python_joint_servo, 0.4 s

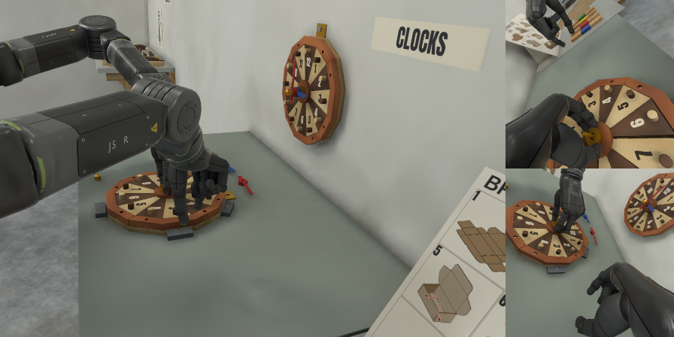R joints 131 75 -120 120 106 -54 -10, 414 -259 124, 0 0 -100, 64 77 0, 23, tips 15 20 125, 15 73 125, 7 43 74, -10 40 66, -21 39 60. L joints 109 32 -110 110 100 -38 -5, 419 -2 51, 0 1 -100, -21 98 1, 22, tips 15 -27 124, 24 -64 125, 6 -64 125, -10 -42 57, -21 -41 52. Torso joints 246. Base. Camera 273 -843 455, 36 85 -39, 93 -37 5
right.servo_j([2.286, 1.314, -2.092, 2.089, 1.853, -0.941, -0.178])
right.gripper.move(0.023)
right.move_thumb(0.015, 0.020, 0.125)
right.move_index(0.015, 0.073, 0.125)
right.move_middle(0.007, 0.043, 0.074)
right.move_ring(-0.010, 0.040, 0.066)
right.move_little(-0.021, 0.039, 0.060)
left.servo_j([1.904, 0.553, -1.928, 1.916, 1.754, -0.655, -0.091])
left.gripper.move(0.022)
left.move_thumb(0.015, -0.027, 0.124)
left.move_index(0.024, -0.064, 0.125)
left.move_middle(0.006, -0.064, 0.125)
left.move_ring(-0.010, -0.042, 0.057)
left.move_little(-0.021, -0.041, 0.052)
torso.move(0.246)
base.move(0.000, 0.000, 0.000)

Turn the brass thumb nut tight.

right.servo_j([2.285, 1.315, -2.092, 2.090, 1.853, -0.941, -0.179])
right.move_thumb(0.015, 0.021, 0.124)
right.move_index(0.015, 0.074, 0.125)
right.move_middle(0.007, 0.044, 0.073)
right.move_ring(-0.010, 0.040, 0.065)
left.servo_j([1.607, 0.447, -1.556, 1.586, 2.080, -1.220, -1.063])
left.gripper.move(0.007)
left.move_thumb(0.016, -0.041, 0.121)
left.move_index(0.023, -0.058, 0.124)
left.move_middle(0.006, -0.059, 0.123)
left.move_ring(-0.011, -0.043, 0.056)
